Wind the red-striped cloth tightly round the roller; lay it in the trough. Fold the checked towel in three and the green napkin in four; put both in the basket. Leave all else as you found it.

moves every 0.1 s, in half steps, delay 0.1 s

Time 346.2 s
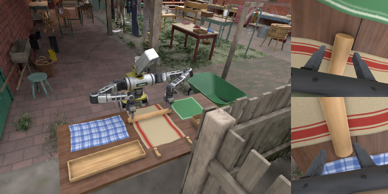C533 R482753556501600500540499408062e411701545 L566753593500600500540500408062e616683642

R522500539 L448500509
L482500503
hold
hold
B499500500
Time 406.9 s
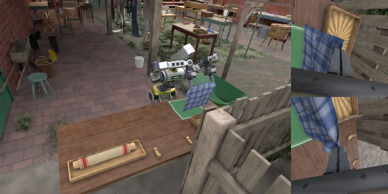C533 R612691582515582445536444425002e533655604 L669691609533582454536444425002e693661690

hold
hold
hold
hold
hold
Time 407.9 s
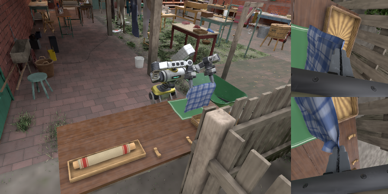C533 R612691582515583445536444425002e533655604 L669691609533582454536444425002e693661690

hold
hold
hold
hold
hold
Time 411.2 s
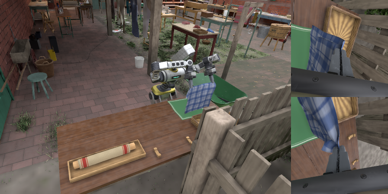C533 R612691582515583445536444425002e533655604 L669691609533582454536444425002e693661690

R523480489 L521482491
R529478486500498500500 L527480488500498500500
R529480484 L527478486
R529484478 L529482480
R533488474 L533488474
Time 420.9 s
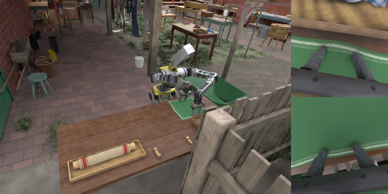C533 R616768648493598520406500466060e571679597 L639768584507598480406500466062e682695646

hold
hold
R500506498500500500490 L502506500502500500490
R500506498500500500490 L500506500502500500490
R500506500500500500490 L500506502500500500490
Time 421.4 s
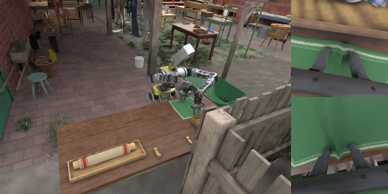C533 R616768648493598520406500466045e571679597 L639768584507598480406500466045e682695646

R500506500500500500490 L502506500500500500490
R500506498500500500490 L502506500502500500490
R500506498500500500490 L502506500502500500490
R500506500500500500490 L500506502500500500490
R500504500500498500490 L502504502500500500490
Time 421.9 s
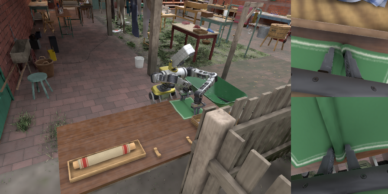C533 R616768648493598520406500466024e571679597 L639768584507598480406500466015e682695646

R500504498500498500490 L502504500500500500493
R498502498500500500492 L502502500502500500493
R498502500500500500493
R498502500500500502494 L500502502500500500495
R498502500500500502494
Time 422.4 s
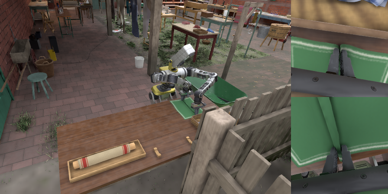C533 R616768648493598519406501466011e571678597 L639768584507598481406500466002e682695646

R500502500500500500495
R500502500500500500495
R500498502500500500495 L504496500
R508470506 L512470501
R519440511 L522440503
R525426515 L528424504
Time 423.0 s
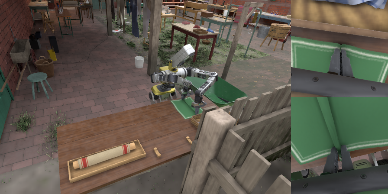C533 R618763649493598519406500466010e571677598 L641763584507598480406500466002e683694647

R527426516 L532424504e515462525
R533426516 L536426506e516462529
R539426518 L543426510e520468533
R545428521 L549426513e524472539
R547428523 L553424515e522472539
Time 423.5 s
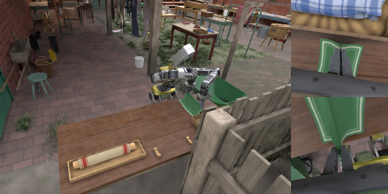C533 R627743653493598519406500466010e572670603 L651743587507598481406500466002e688685655

R545432521 L549428513
R535442518 L539440510
R492478502 L496478494
R447516485 L451514477
R422538472 L422538468e457504448
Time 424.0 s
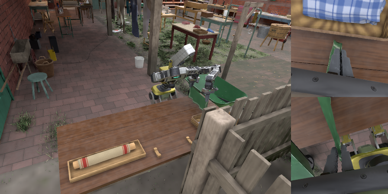C533 R632730655493598519406500466009e576666609 L656730589507598481406500466002e692679662

R418548473 L418546469e451506447
R426552476 L428550472e455514453
R437552480 L440554475e462520458
R443554483 L447554477
R445554483 L447554479
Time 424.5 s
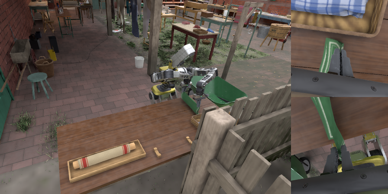C533 R612744648493598519406500466009e559669597 L636745582507598481406500466002e678684647

R445554483 L447552479
R445554483 L449552477
R445554485 L449554479
R445554485 L449554479
R447554483 L449552479e450526473
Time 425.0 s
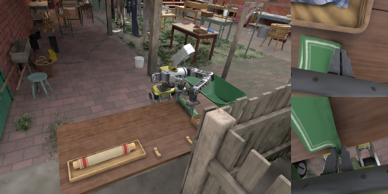C533 R599757643493598519406500466009e552673592 L623757577507598481406500466002e669690639

R447550483502500502524e467516488 L451548479498498500531
R453530487 L457530482
R461510488500500500511 L461510486500500500523
R461498488 L461496486
R463486486500500500510 L463486488500500500509
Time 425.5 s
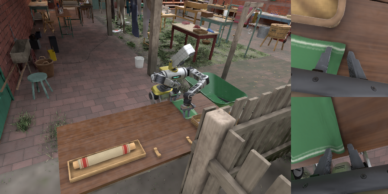C533 R587765639493598520406500466036e542676589 L611765572507598481406500466037e657696633

R475462491 L478462493
R494442496500502500504 L494442500498498502505
R506444494500510500500 L505444512500490504500
R511460487500520500500 L511458521502482506500e519468511
R513476483500528500500 L514476527504474508500
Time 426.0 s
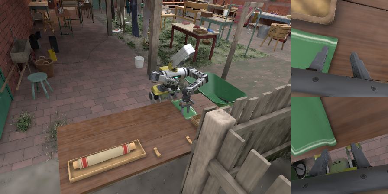C533 R584753636495598520404501473050e528671592 L608753573506598482409498459051e655690634

R515486479502532500500 L514486531507468510500
R515492477502534500500 L514492535507466512500
R515492477502536500503 L514492535505466510503
R517492477500536500500 L514492535505466510500
R515492477500534500500 L514492535507466512500
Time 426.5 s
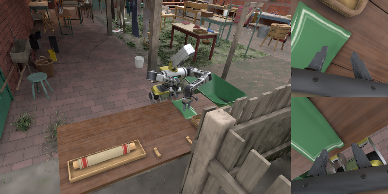C533 R588750631502597522400501503053e524671593 L611750582502599487425493435054e662688637

R515492477502534500500 L514492533507466512500e531486518
R515490477502534500500 L514492533505466510500
R515490477500536500500e492488508 L514492535505466510500
R515492477500536500504e493486510 L512492535507466512503
R515492475502534500500e492490508 L514490533507466512500
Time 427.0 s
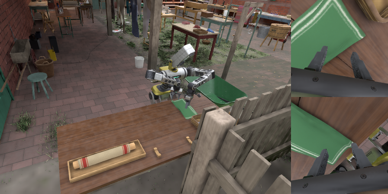C533 R592748624509597521407501536053e521669595 L615748591495599491451490414054e671685642

R515492475502534498500e492492506 L514490533505466510500
R515490477500534498500e494492506 L514492533505466510500
R515490475500534500500 L512492533507466510500
R515492475502536500500 L514492533507466510500
R515492475502536500503 L512492533505466512503
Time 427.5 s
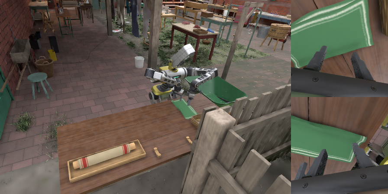C533 R596745617517597518426501567057e520667597 L619745601487599493486492401057e682683650

R515492475500534500500 L512492533505466512500
R515492475500534500500 L514490533507466510500
R515490475500534500500 L514490533507466510500
R515490475502534500500 L514490533505466512500e528490536
R515492477502536498500 L514492533505466512500
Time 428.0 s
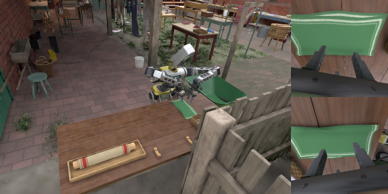C533 R600743610522597513449500586060e520664599 L622743610480598493516496401060e689682657

R513492477500534498500 L512492529505468510503
R507496486500520500500 L507496518504482506500
L502498506502494502500
hold
R500500500
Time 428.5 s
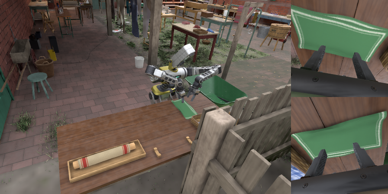C533 R602742607524597509466500594060e521662600 L624742615476597491535500406063e694681664

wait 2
R500526502 L500526502
R502552502500498500500 L502552504
R502564502 L504564504500498500500
R502562504 L502562502e502520492
R502560504 L500562504
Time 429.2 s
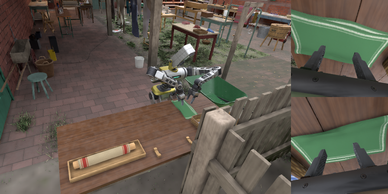C533 R602751607524597509465500594060e525664598 L625751615476597491535500406063e695685663

R502558502500498500500 L502560504
R502552502 L502552504
R500542502 L500540502500498500500
R500530502 L500530500
R500520500 L500520500
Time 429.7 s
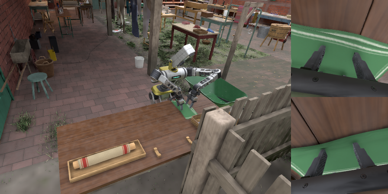C533 R603766608524597510464500593060e533668594 L625765616476597491536500407063e695691660

R500510498 L502510500
R498506500500500500494 L502508500500500500490
R498508500 L502508500500500500490
R498508498 L502508500500500500503
hold
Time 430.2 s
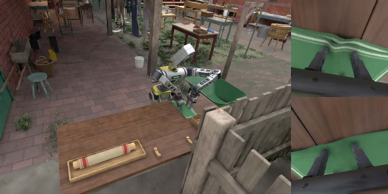C533 R603767608525596509464500593054e534668594 L625767616475596490536500407053e695692660

R498508498500500502490 L502508500500500498490
R500508500500500502490 L502508500500500498490
R500508500500500502490 L502508500500500500490
R500508500500500500490 L502508500500500500490
R498508500500500500490 L502508500500500498490
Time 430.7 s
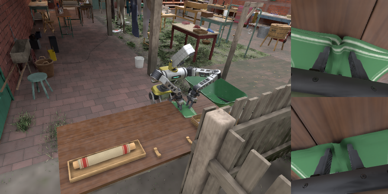C533 R603767608524597509464500593035e535668594 L625767616475596490536500407036e695693660

R498506500502500500490 L502508500502500498490
R500506498502500502490 L502506500502500500490
R498506498500500502490 L502506500500500500490
R498504500500500502492 L502504500500500500490
R498504500500500500492 L502504500500500498491
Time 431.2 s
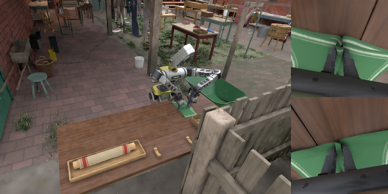C533 R603767608524597509464500593016e534669593 L625767616475596491536500407017e695693660

R500504500 L500504498500500498494
L500502500500500500495
hold
hold
R498474498 L504476500e498480506
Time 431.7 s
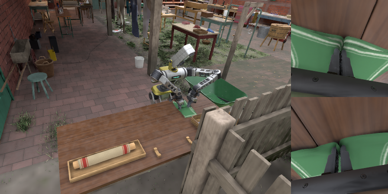C533 R603767608525596509464500593007e534668594 L625767616475596490536500407003e695692660

R498446498 L504446500
R500430500500500500495 L502428500
R500428498498500500500 L500428500
R502426494496500498500 L502426494496500498500
R503422490494500498500 L503422490494500496500e495460516
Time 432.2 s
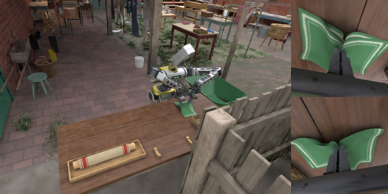C533 R603754608525597509464501593002e527665597 L625754616476597490536500407003e696686663

R505418486492500496500 L507418486492500496500e493458518
R509416481490500497500 L509416481488500495500e493462518
R513420475488500495500 L513420475486500495500e495468516
R520426467486498495500 L520426469486500495500e495474514
R533440454484498495500 L536440460486498495500e499482514
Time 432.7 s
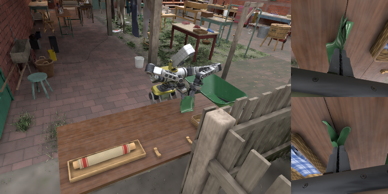C533 R605731603528596500464510593002e520658604 L627731612480596481536489407003e694676668

R547454443484496493500 L549454449486496493500
R556468433484494493500 L561466438484494493500
R562474426482494493500 L568474434484494493500
R566476424482494493500 L572476432483494491500e504504506
R565478420481496491500 L572478432481492491500e500500502
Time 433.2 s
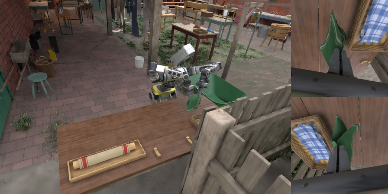C533 R618719587534593488462526589002e528657603 L641719597486593467538474411003e695674670

R561484416479496491500 L570482428481494491500e500504496
R557492415480496493500 L570490424481494491500e497510486
R553504409480498493500 L565502416481496489500e495516476
R550512401479500491500 L561512410481496489500e490520469
R546520397477502491500 L557518405479498489500e486522463
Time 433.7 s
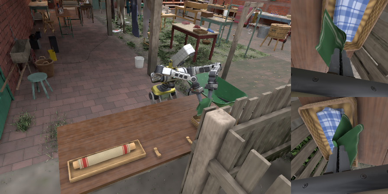C533 R636715566542587474460543581002e543661599 L658715576494587451539456419003e694676667

R542524395477502491500 L554522403479498489500e482526459
R542524395477502491500 L554524401479498489500e477530453
R542526393477502491500 L554526401479498489500e473534451
R544526393477502491500 L554526403479498487500
R542526399479500491500 L553526407479498489500
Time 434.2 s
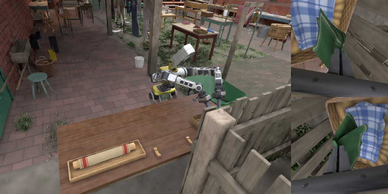C533 R649720539550576459465561571002e558673594 L672720550502576435535439429003e688684655

R529530420484502493500 L542530425483498491500
R515538449490502497500 L528538456
R492546500500502502500 L502548508502498500500
R470558544510502507500 L481558551512498505500e536500528
R460562564517502509500 L472562570518500507500e538494534
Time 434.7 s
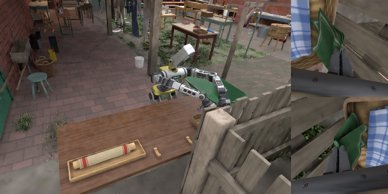C533 R656730524553570452468569565002e568687592 L679730535505570429532431435003e683694647

R460566564521502511500 L472564570521500509500e532498528
R465568556521500511500 L478568561521498509500
R469568548521500511500 L481568553521498509500
R470568544521502511500 L481568549523498509500
R470568542521502513500 L481566549523498509500
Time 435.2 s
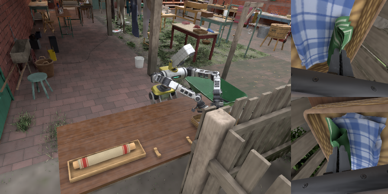C533 R648746541547581465463554576002e559684590 L671746552499581441537446425003e690694653

R470566544519500513500 L481566551521500509500
R472562542519500511500 L485562547521500509500e508516506
R479540525512502507500 L492540531e504506504
L499516512506498502500
R492506498
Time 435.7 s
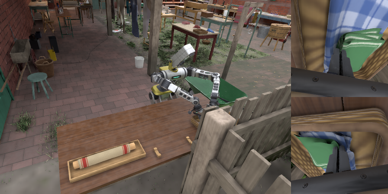C533 R643761551540589479459538583002e558687588 L666761562493589455540461417003e692699655

hold
L504504504
hold
R492504498500500502516 L504504504502500500515
R490504503504500504500 L502502508504500502500
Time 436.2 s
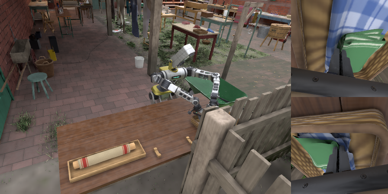C533 R643761552540589479459538583004e558688588 L666761563492589456541462417003e692699654

R493502510508500506504 L495502512508500504518
R491502521517502509500 L489500521516500507500
R488498529523500511500 L486498527523500511500
R486488529523500511500 L484488527523500511500
R487472523519500509510 L485472523519500509510
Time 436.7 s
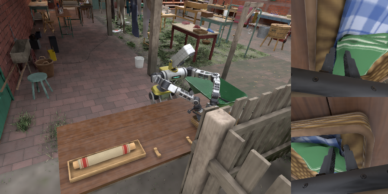C533 R640761556533594492457523587021e558689588 L664761568486594468543477413021e692699654

R493450514510500505500 L491450515510500505500
R498432506504500502509 L498434508504500502508e496466502
R498426506 L498426506e496460506
R495430512500500500509 L495428510500500500510
R485438525 L488436527
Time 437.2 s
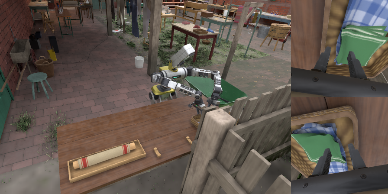C533 R638745559530595498457515589049e557683589 L662745571483595475543484411049e691692654

R480442541500500500511e469450516 L480444541502500500511
R475446554502500500500 L473448554
R471452560502500502510 L471452560502500500510e516466537
R470454562 L470454562502500502500e514466539
R471458560 L471456558
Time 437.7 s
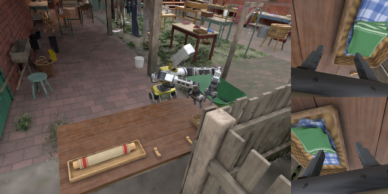C533 R632730573529596498457515589070e548670593 L656730584483596476544485411070e694684662

R482474537 L482474537
L495492512
hold
hold
hold
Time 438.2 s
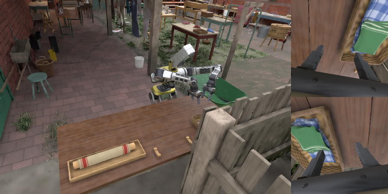C533 R629725579529596499457514589070e542665596 L653725591483596476544486411070e696680667

R500500500
hold
hold
hold
hold
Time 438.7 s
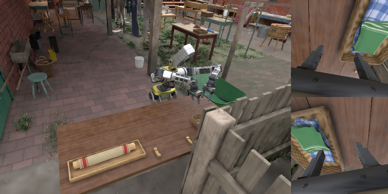C533 R629725579529596499457514589070e543665596 L653725591483596476544486411070e696680667

hold
hold
hold
hold
hold
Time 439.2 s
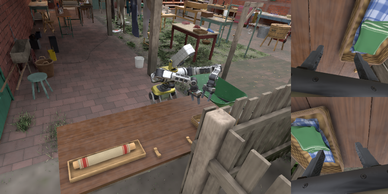C533 R629725579529596499457514589070e543665596 L653725591483596476544486411070e696680667

done
